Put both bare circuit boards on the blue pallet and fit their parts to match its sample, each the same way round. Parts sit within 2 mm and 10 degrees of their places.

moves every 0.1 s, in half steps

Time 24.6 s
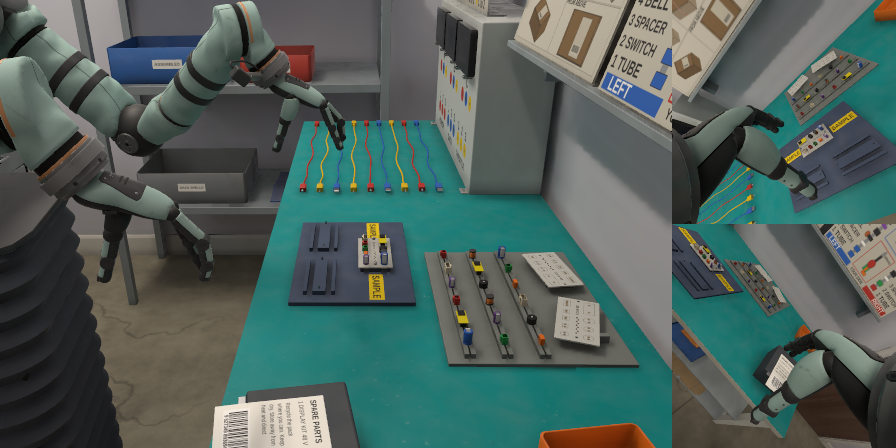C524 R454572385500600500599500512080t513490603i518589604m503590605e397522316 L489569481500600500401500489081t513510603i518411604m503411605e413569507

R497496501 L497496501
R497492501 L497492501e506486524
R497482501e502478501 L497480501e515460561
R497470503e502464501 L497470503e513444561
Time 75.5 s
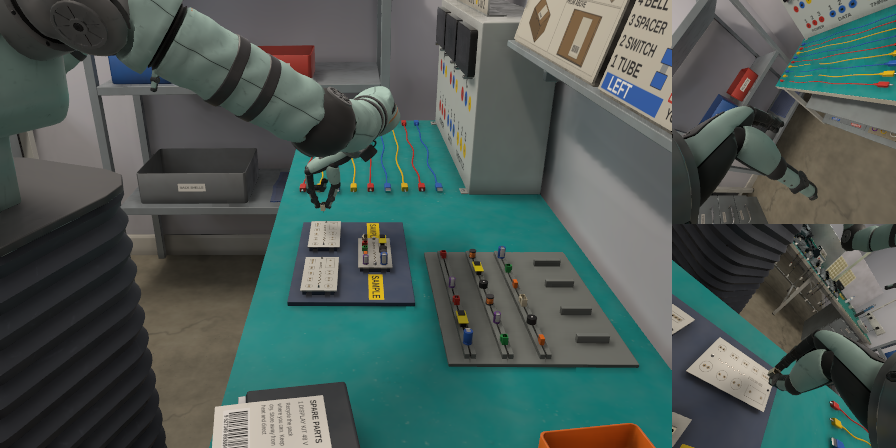C524 R492608515500600501401500515001t513530605i514549606m505537559e495550445 L411562572500600500462500408081t513510603i518411604m503411605e344556524

R480512514498470499500
R486524508498482499500
R492526503t501504499m500500499
R496518500500498500500
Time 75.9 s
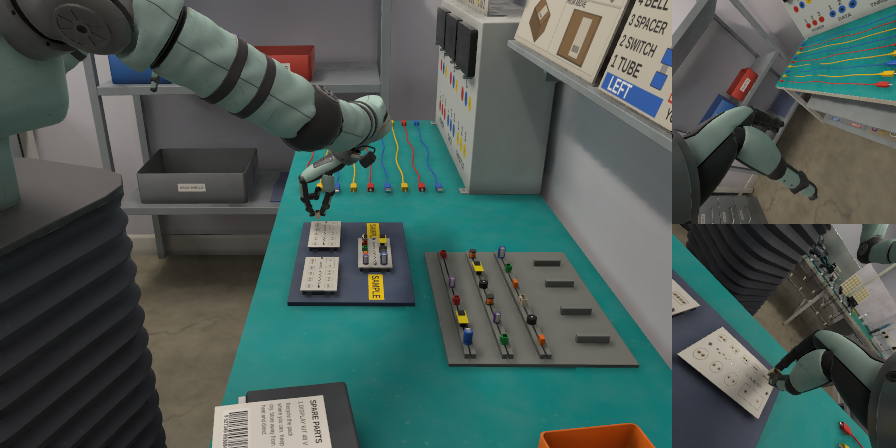C524 R490614517500600500400500503001t513530605i514549606m505537559e491551453 L411562572500600500462500408081t513510603i518411604m503411605e344556524

R497510497
R499502497501500498500
hold
hold
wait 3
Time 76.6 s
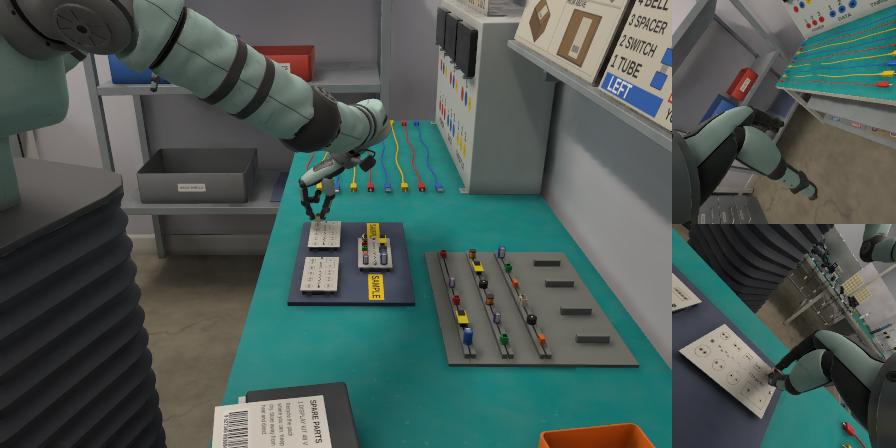C524 R490615517500600500400500502001t513530605i514549606m505537558e490551454 L411562572500600500462500408081t513510603i518411604m503411605e344556524

hold
R497498501500504504500
R497500503499506508500
R497500501500504506500
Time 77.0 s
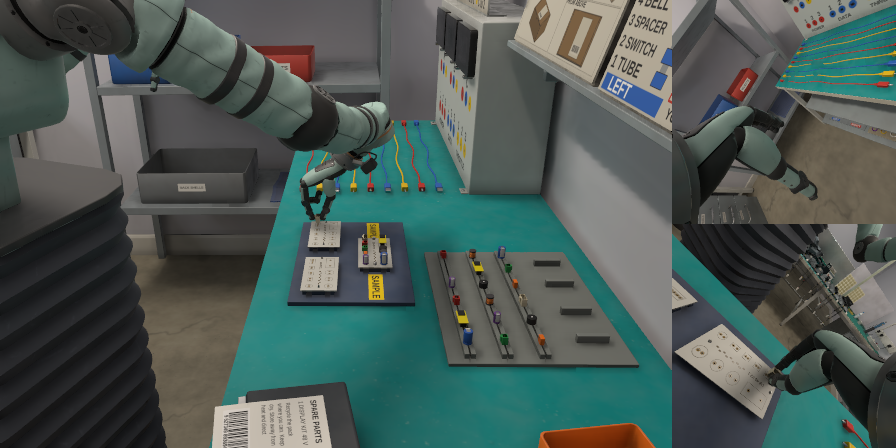C524 R490616517496600499400496505001t513530605i514549606m505537558e489551455 L411562572500600500462500408081t513510603i518411604m503411605e344556524

R496498499499502502500
R496498499
R498500499
R498500499
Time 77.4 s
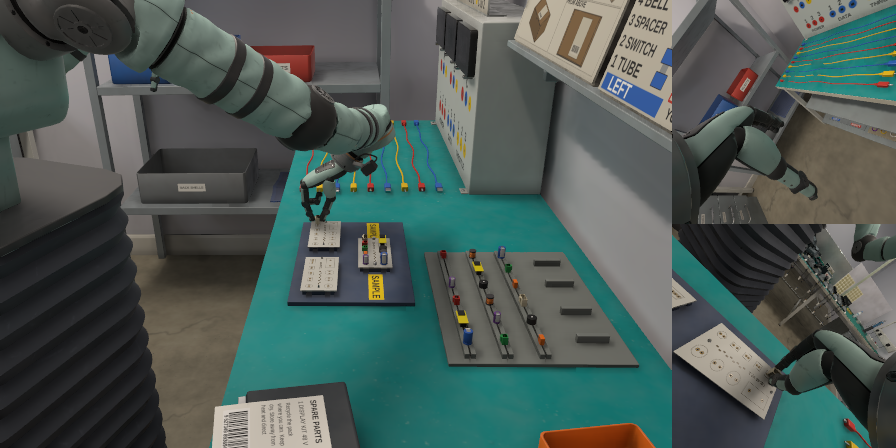C524 R490616517496600499400496506001t513530605i514549606m505537558e489551456 L411562572500600500462500408081t513510603i518411604m503411605e344556524

R496500499
hold
R499498497
R499498497
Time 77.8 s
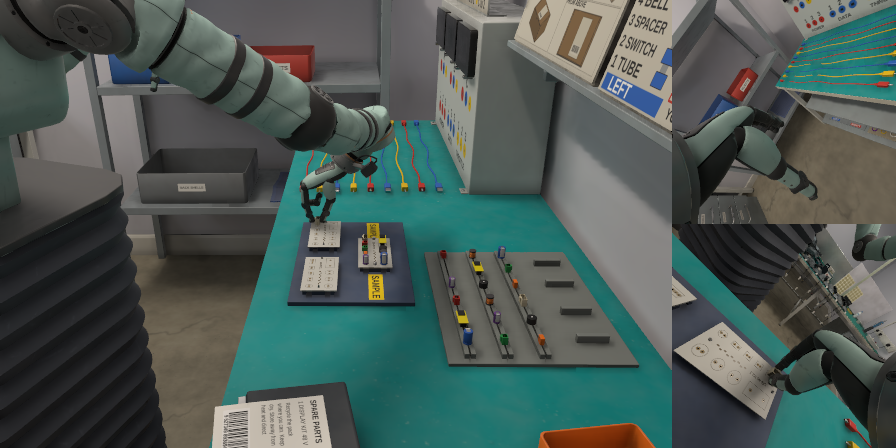C524 R490617517496600499400496506001t513530605i514549606m505537558e488551456 L411562572500600500462500408081t513510603i518411604m503411605e344556524

hold
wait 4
R498498499
R498500499
hold
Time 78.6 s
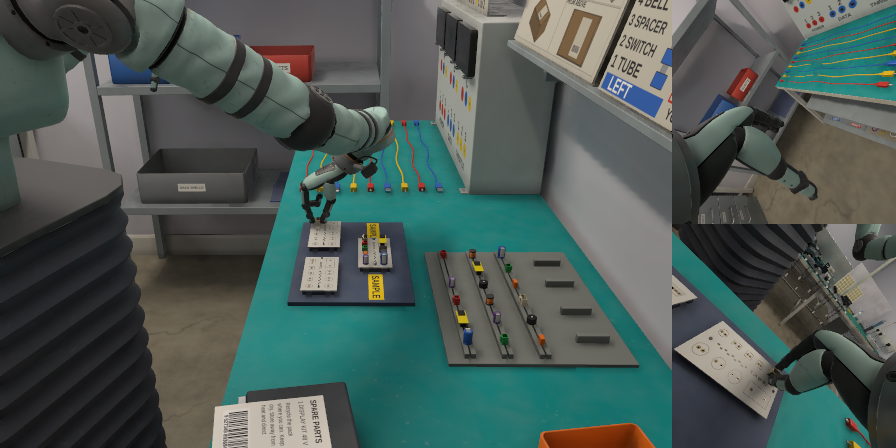C524 R490617517496600499400496506001t513530605i514549606m505537558e488551457 L411562572500600500462500408081t513510603i518411604m503411605e344556524

hold
hold
Rt500502499i500498499
Rt499500500i500499500
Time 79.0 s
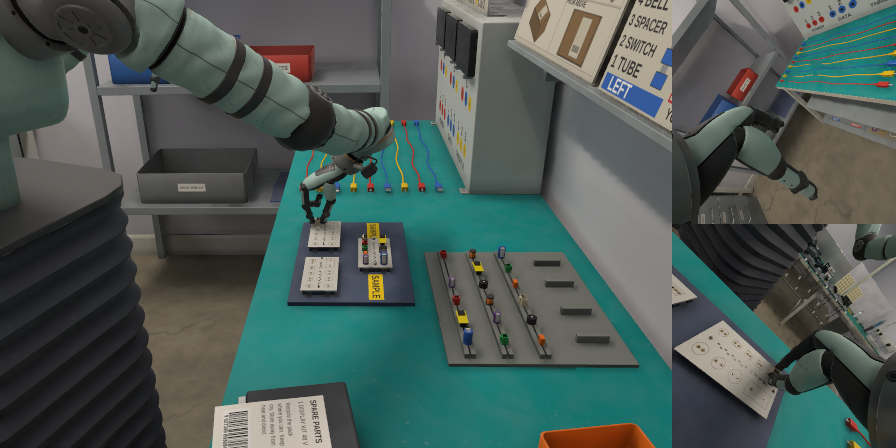C524 R490617517496600499400496506001t513529605i514549606m505537558e488551457 L411562572500600500462500408081t513510603i518411604m503411605e344556524

Rt500499500i500501500
Rt500498500i500502500
Rt500498500i500503500
Rt500497500
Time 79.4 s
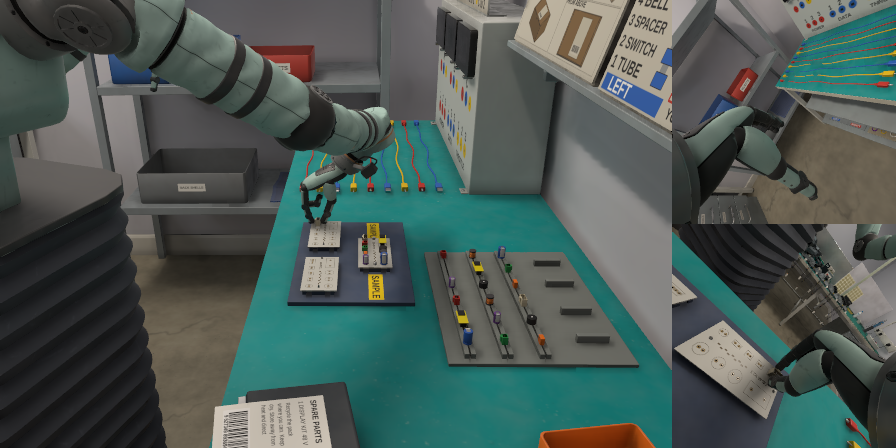C524 R490617517496600499400496506003t513528605i514550606m505537558e488551457 L411562572500600500462500408081t513510603i518411604m503411605e344556524

Rt500495500i499507500m500500502
Ri499505500
hold
Rm500500502
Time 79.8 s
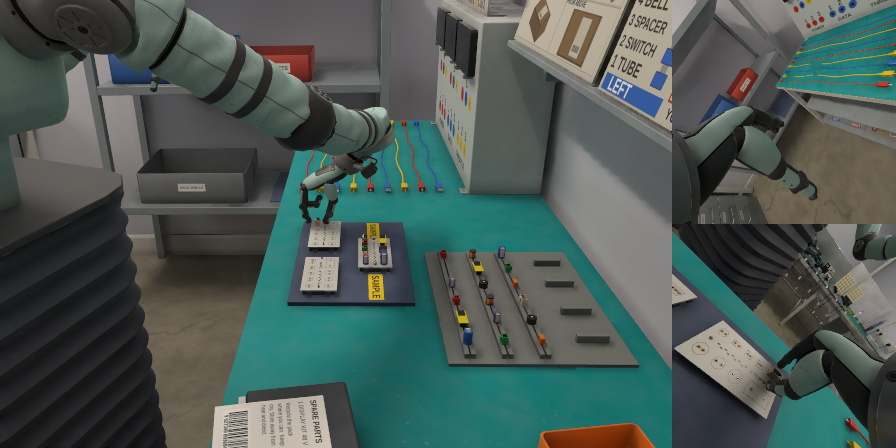C524 R490617517496600499400496506011t513523605i513556606m505537561e488551457 L411562572500600500462500408081t513510603i518411604m503411605e344556524

Ri500500499
hold
Rm500500501
hold
R496490499
R497480497
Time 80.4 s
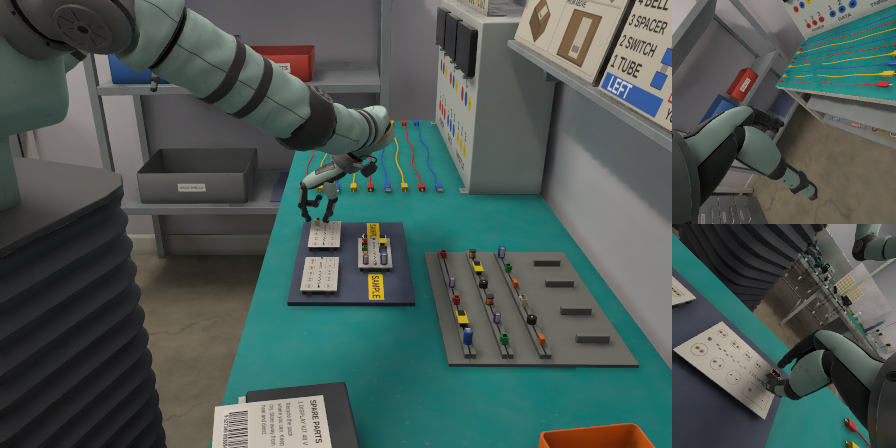C524 R490616518496600499400496506011t513523605i513556605m505537562e488551456 L411562572500600500462500408081t513510603i518411604m503411605e344556524

R500470496500502500500
R501460496500506500500
R507460492500516500500
R516470487500528500500
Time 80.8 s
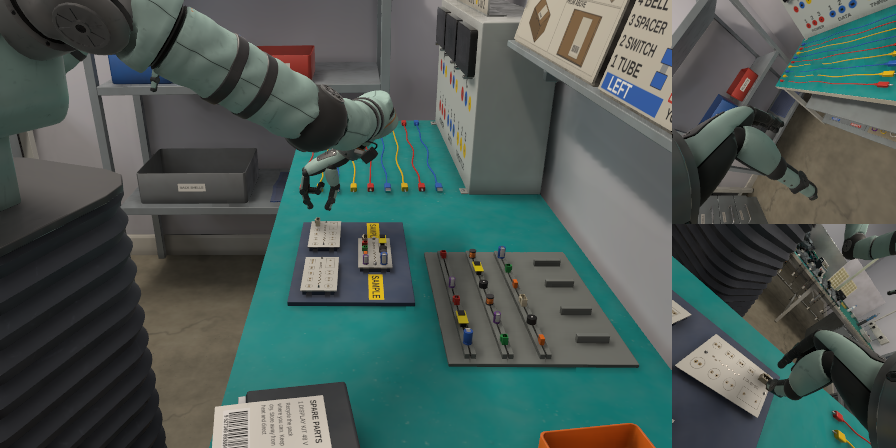C524 R492609516496600499401496515011t513523605i513556605m505537562e492550451 L411562572500600500462500408081t513510603i518411604m503411605e344556524

R524482481502542501500
R530490477500556500500
R536494473500564500500
R540496473500566500500
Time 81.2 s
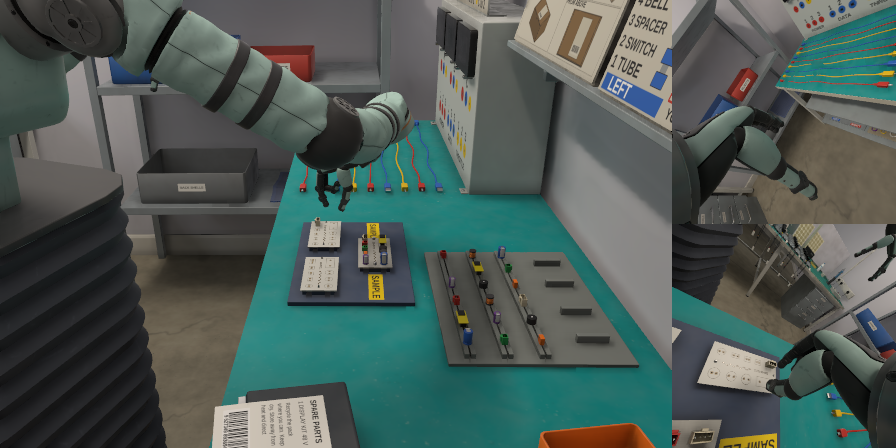C524 R499608512496600501417497556011t513523605i513556605m505537562e497551436 L411562572500600500462500408081t513510603i518411604m503411605e344556524

R540498473500568500500
R540498473501568498500
R540496473501568498500
R539496472500568500500
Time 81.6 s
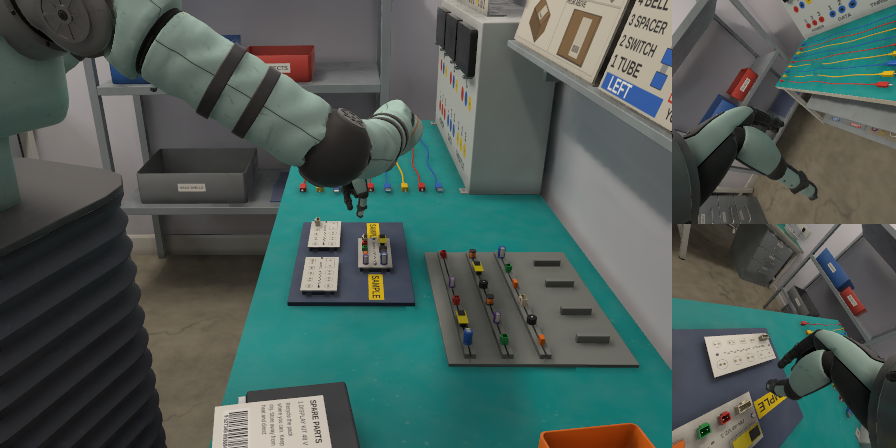C524 R509608506498600502457497590011t513523605i513556605m505537562e499551420 L411562572500600500462500408081t513510603i518411604m503411605e344556524

R539496472500568500500
R540496473501570498500
R540498473499570497500
R539498472498568499500
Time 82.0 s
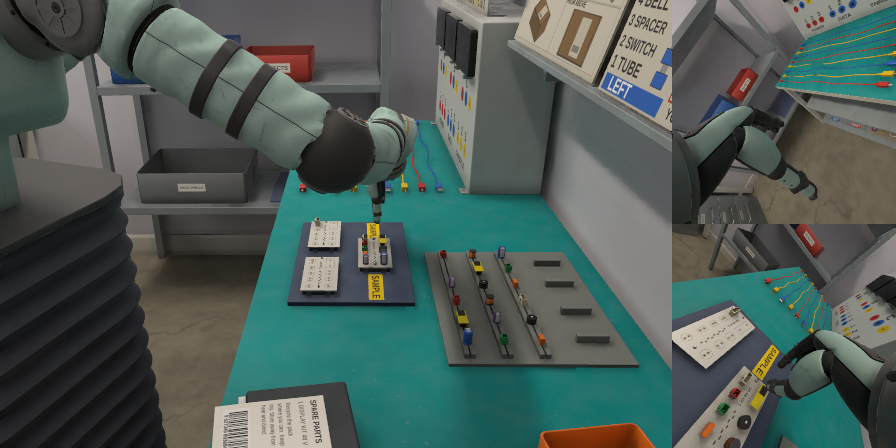C524 R519608500500600502509498600011t513523605i513556605m505537562e499548408 L411562572500600500462500408081t513510603i518411604m503411605e344556524

R538496474500568500500e483516476
R540496473500568500500e476530484
R540498473498570499500
R540498473498570499500
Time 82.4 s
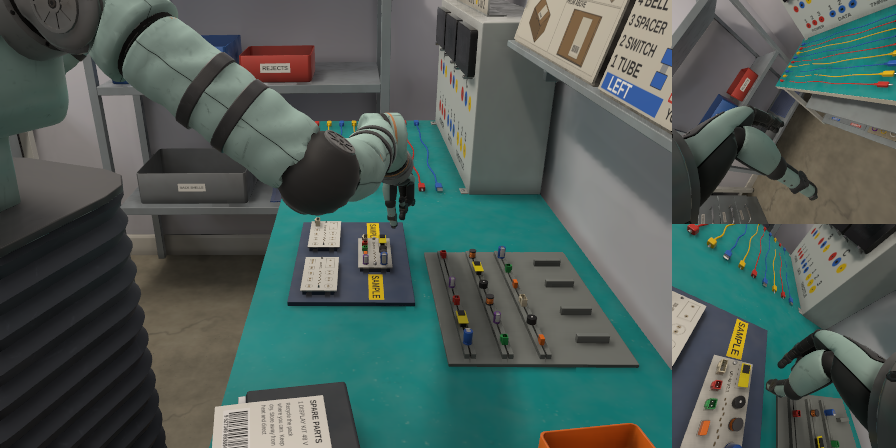C524 R527608495500600502552499585011t513523605i513556605m505537562e495553404 L411562572500600500462500408081t513510603i518411604m503411605e344556524

R540496473498570499500
R540498473498570499500
R540498474498568499500
R538498474498566499500
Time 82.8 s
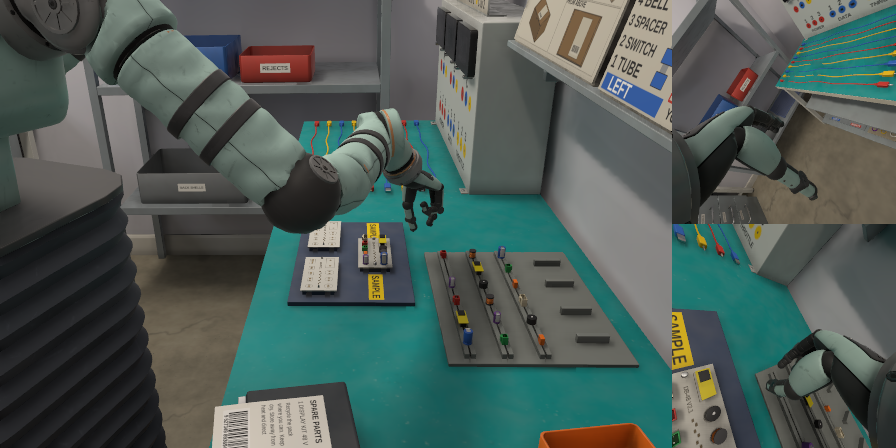C524 R538608488500600501591499542011t513523605i513556605m505537562e490560407 L411562572500600500462500408081t513510603i518411604m503411605e344556524

R533500474498562499500
R529500479497554501500
R524504483497544501500
R516510487498534499500
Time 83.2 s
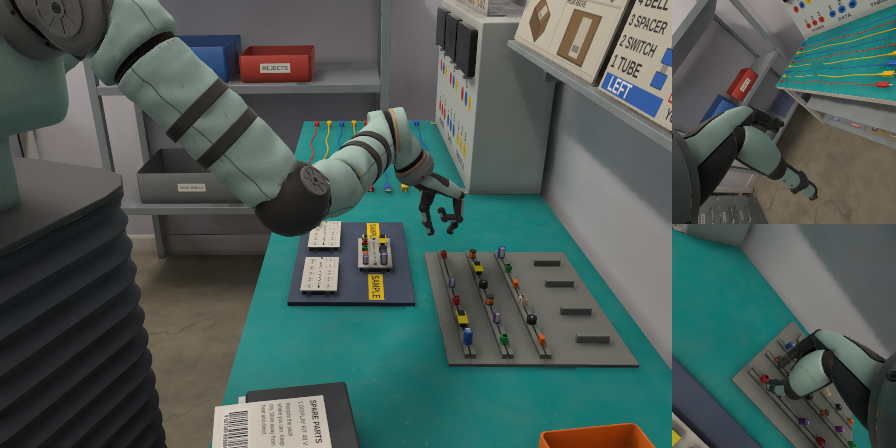C524 R545609484500600501600500505011t513523605i513556605m505537562e486565415 L411562572500600500462500408081t513510603i518411604m503411605e344556524

R508514490498522499500
R504516495498510499500
R500510500
R496502499
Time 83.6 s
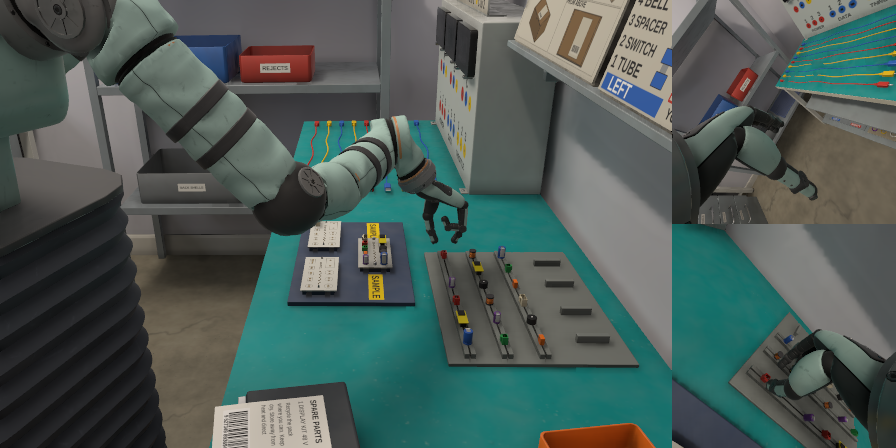C524 R546612483500600500600500497011t513523605i513556605m505537562e485566418 L411562572500600500462500408081t513510603i518411604m503411605e344556524

R496498499500500500500
hold
hold
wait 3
R498504499
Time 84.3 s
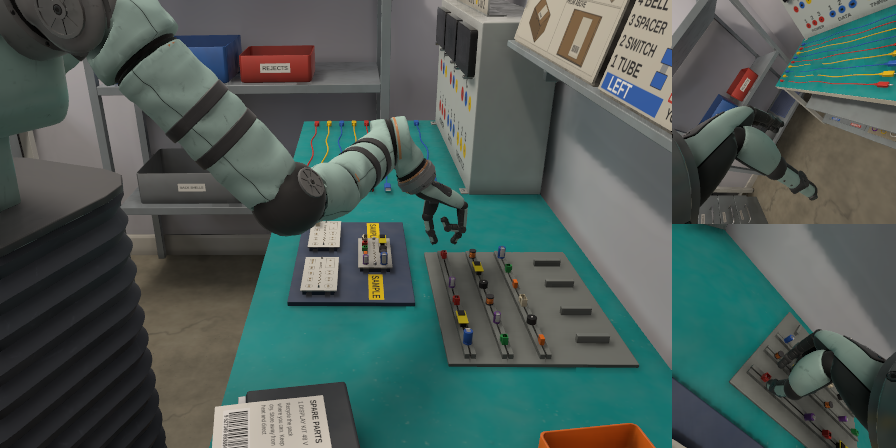C524 R546613483500600500600500497011t513523605i513556605m505537562e485566418 L411562572500600500462500408081t513510603i518411604m503411605e344556524

R499512497
R499518497
R496520499
R498516499
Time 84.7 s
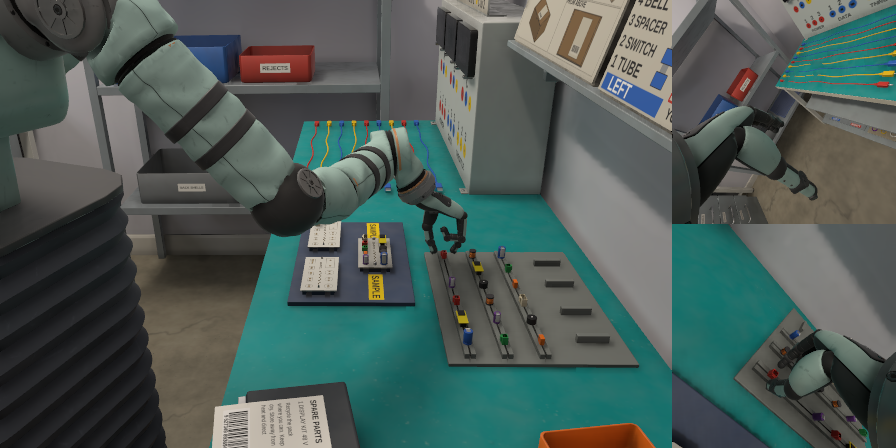C524 R546617483500600500600500497011t513523605i513556605m505537562e485566419 L411562572500600500462500408081t513510603i518411604m503411605e344556524

R498510499
R496504499
hold
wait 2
Rt500506500i500496500
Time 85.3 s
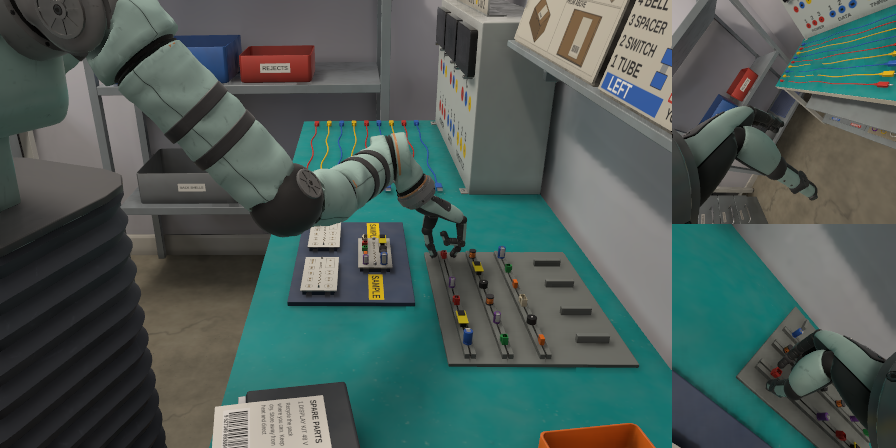C524 R546619483500600500600500497011t513523605i513556605m505537562e484567419 L411562572500600500462500408081t513510603i518411604m503411605e344556524

R497496501
Ri500496500
Rt500505500i500496500
R498496499t500505500i500496500
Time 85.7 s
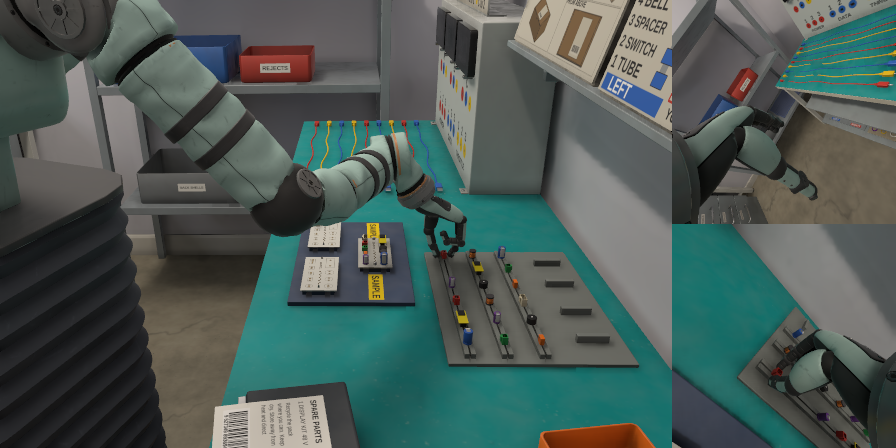C524 R546619483500600500600500497003t513529605i513552605m505537562e484567419 L411562572500600500462500408081t513510603i518411604m503411605e344556524

Rt500505500i500496500
Rt500502499i500499500
Rt500504498i500497499m500500499
R498492499m500500498
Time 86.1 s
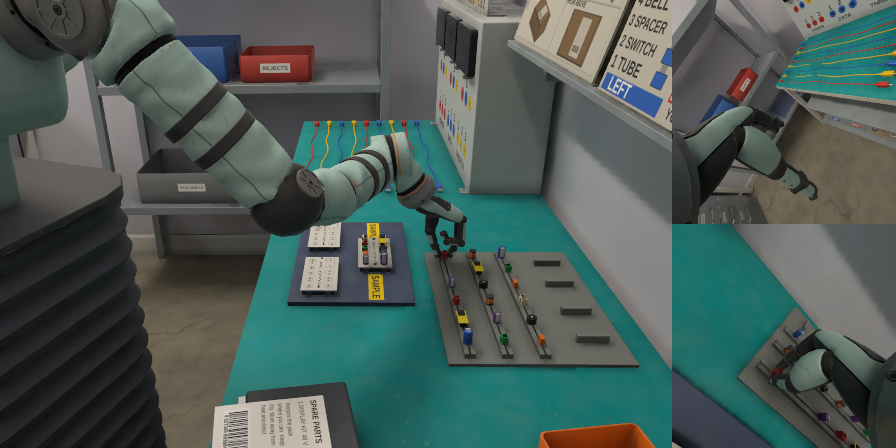C524 R546619483500600500600500497001t513530605i513550606m505537562e484567419 L411562572500600500462500408081t513510603i518411604m503411605e344556524

R499484497t501505499i501495499m500500497
R497472497e508494497
R494460500e508494497
R483454506e499500502
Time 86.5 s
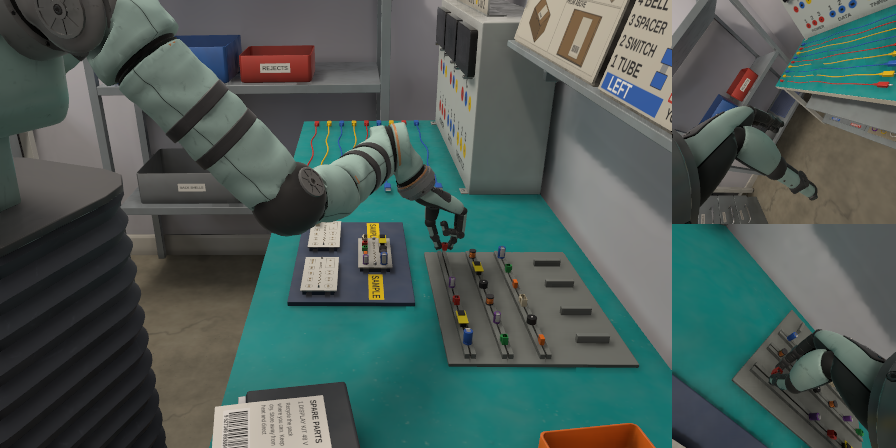C524 R546614483500600500600500497000t513531605i513550606m505537559e485566418 L411562572500600500462500408081t513510603i518411604m503411605e344556524

R464460516e490510509
R439472530e478520517
R418484541e466528528
R407492548e457530535
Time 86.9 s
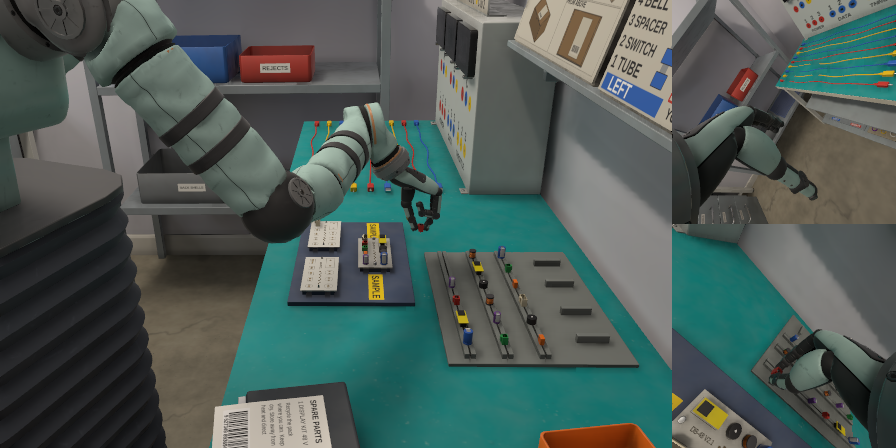C524 R533608490500600500600500497000t513531605i513550606m505537559e480570421 L411562572500600500462500408081t513510603i518411604m503411605e344556524

R402496548e451530539
R400496548e448530542
R400496550e447526544
R403498546e446520546
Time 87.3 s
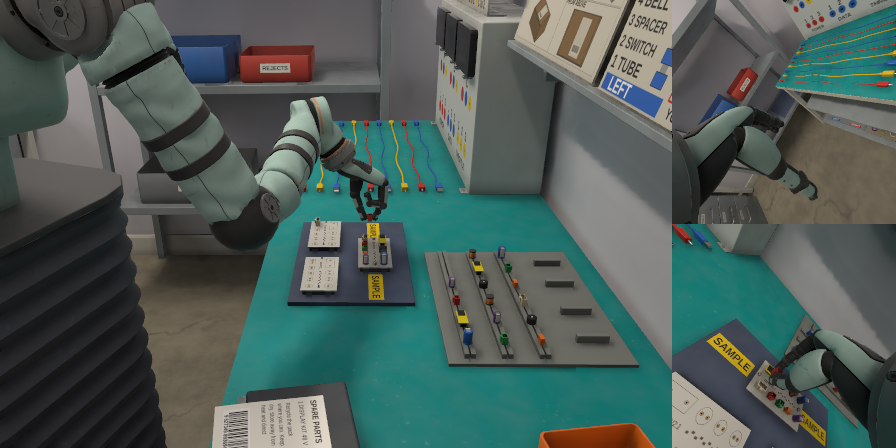C524 R512608500500600500600500497000t513531605i513550606m505537559e468577429 L411562572500600500462500408081t513510603i518411604m503411605e344556524

R410498545e448516542
R420500540e455512539
R435508531e463508531
R454516521e476502519
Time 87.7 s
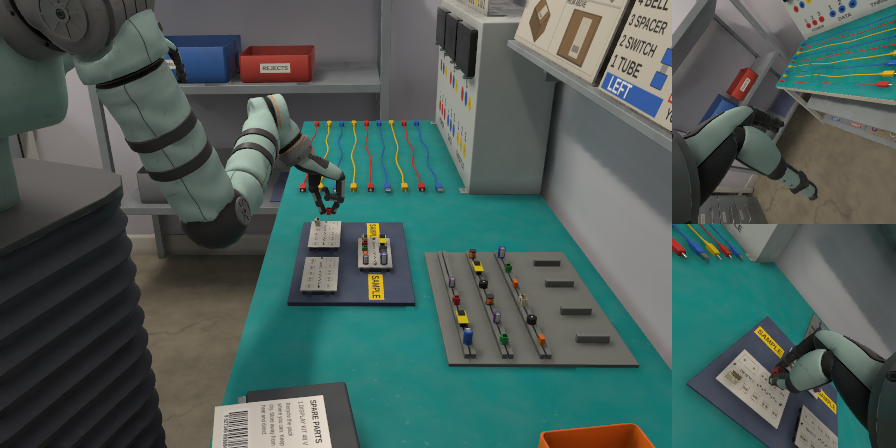C524 R494609509500600500600500497000t513531605i513550606m505537559e458580437 L411562572500600500462500408081t513510603i518411604m503411605e344556524

R472524511
R488524504
R496520500
R501512498
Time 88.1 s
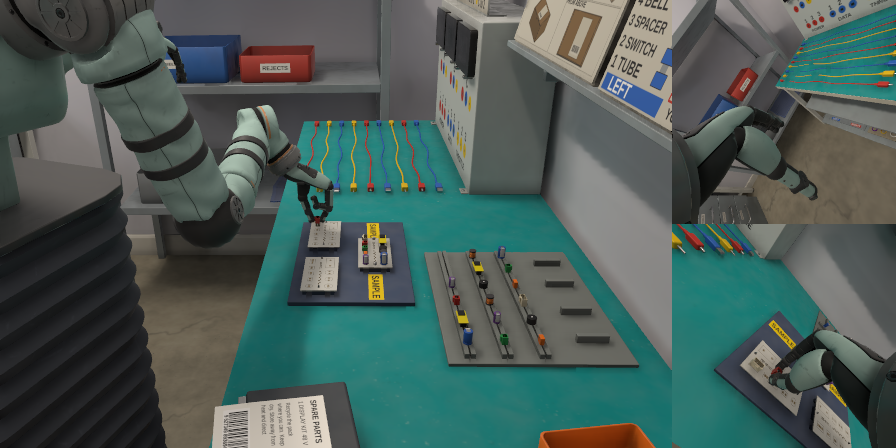C524 R490614511500600500600500497000t513531605i513550606m505537559e456580437 L411562572500600500462500408081t513510603i518411604m503411605e344556524

hold
hold
R498496499
hold
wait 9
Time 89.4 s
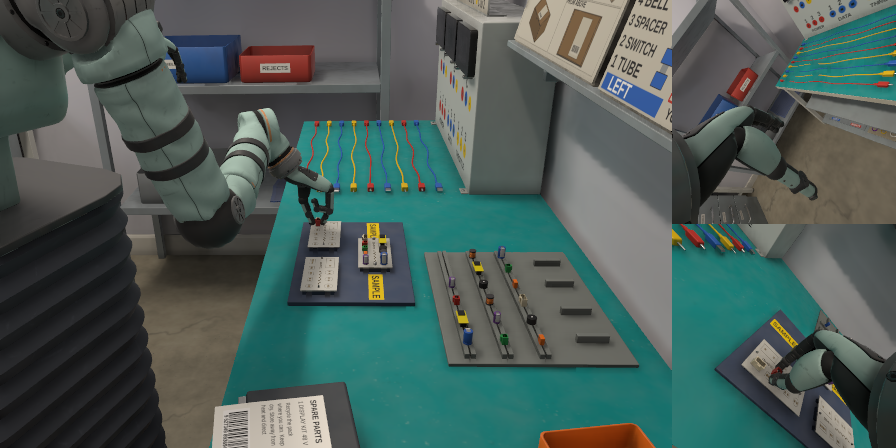C524 R490615511500600500600500497000t513531605i513550606m505537559e457580437 L411562572500600500462500408081t513510603i518411604m503411605e344556524

R496498500500500494500
R493498502500500489500
R494498500498502489500
R494498500498502489500
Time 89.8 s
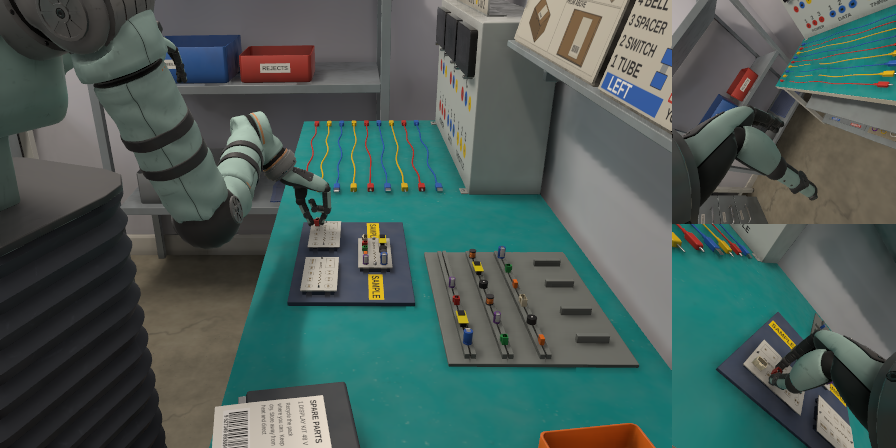C524 R489615511507600499600493496000t513531605i513550606m505537559e456580437 L411562572500600500462500408081t513510603i518411604m503411605e344556524

hold
R498498499500500496500
hold
R498500499
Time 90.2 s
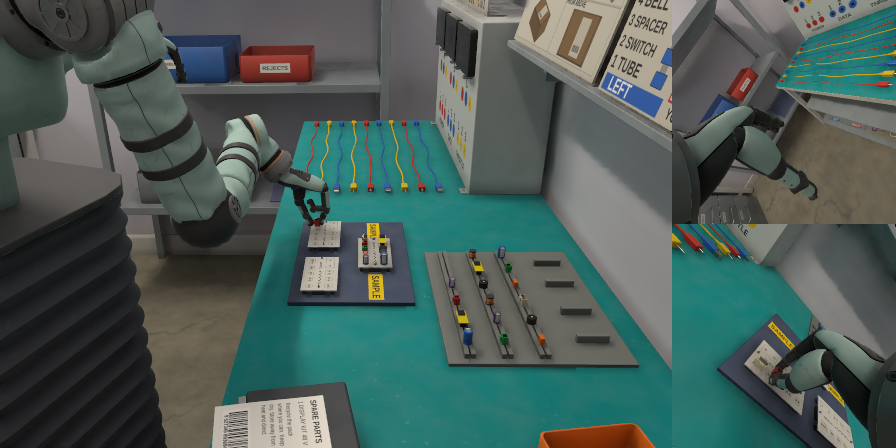C524 R489616511510599499599489496000t513531605i513550606m505537559e455580438 L411562572500600500462500408081t513510603i518411604m503411605e344556524

hold
R498500499
R499500497
R499500497
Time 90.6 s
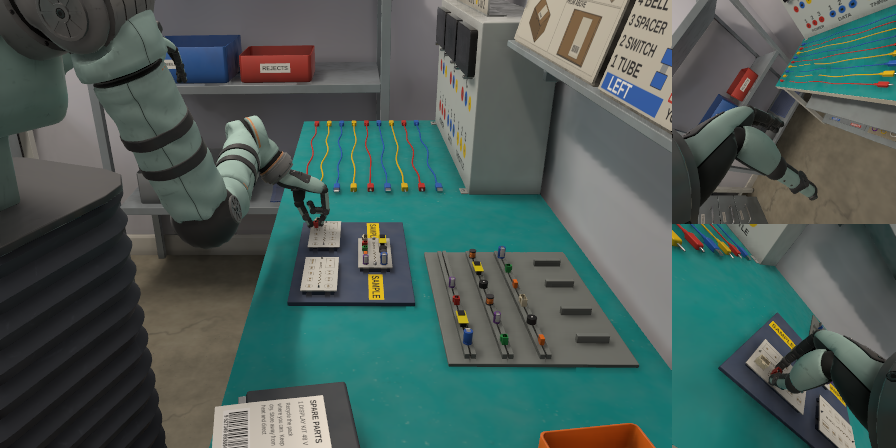C524 R489616511510599499599490496000t513531605i513550606m505537559e455580438 L411562572500600500462500408081t513510603i518411604m503411605e344556524

R499500497
R498500499
hold
hold
